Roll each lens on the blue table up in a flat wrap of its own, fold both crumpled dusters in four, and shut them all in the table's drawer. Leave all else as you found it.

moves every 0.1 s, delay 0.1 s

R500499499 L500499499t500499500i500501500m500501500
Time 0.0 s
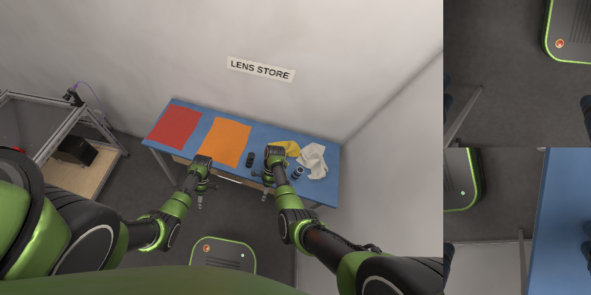C559 R555736334500600500517500599126t500425646i512574647m488574647e557648271 L475746327500600500483500401126t500575645i512426647m488426647e453654270

R499498498501498499500 L498498500501502500500
R498496497503496498500t500501500i500499500m500499500 L496496501501506501500
R497492495506493497500t500503501i500498501m500498501 L493492502503511501500t500497501i500502501m500502501
R496489494509489495500t500508503i500494502m500494502 L490489503504517502500t500493503i500506502m500506502
R495485493511487494500t500503501i500498501m500498501 L487486503505521502500t500496501i500503501m500503501
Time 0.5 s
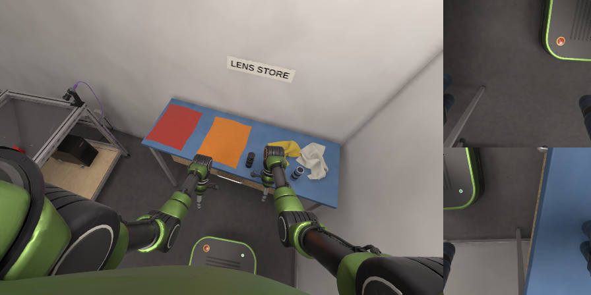C559 R555736333501600502514498599126t500426646i512573647m488573647e556649268 L475745327500600501478501402126t500574646i512427647m488427647e452654269

R494484493512485493500t500509503i500493502m500493502 L486485504506523502500t500489503i500509502m500509502
R494484494513485493500t500498499i500501499m500501499 L486485504506524502500t500501499i500498499m500498499
R494485495513484493500t500508502i500494502m500494502 L486485504506524503500t500491502i500507502m500507502
R494486496513484493500t500497497i500501498m500501498 L486485505506524503500t500503497i500499498m500499498
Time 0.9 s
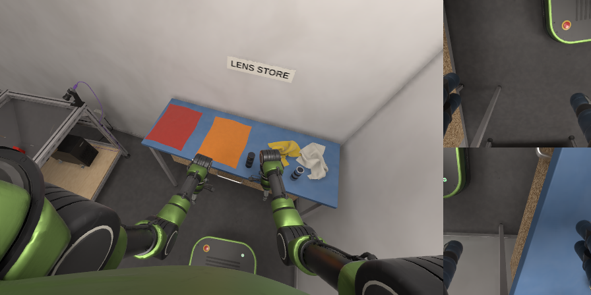C559 R554731332507599515499486599117t500433648i512568649m488568649e555653258 L471740329499600507457506410114t500565648i512434649m488434649e451655265

R494487496513484493500t500503501i500497501m500497501 L486485504506524503500t500497501i500503501m500503501
R494487496513484492500t500512502i500490502m500490502 L486485504506524502500t500488502i500510502m500510502
R494488497513485492500t500499499i500501499m500501499 L486486503506524502500t500502499i500498499m500498499
R494488497513485492500t500506500i500496500m500496500 L486486504507524503500t500495500i500504500m500504500
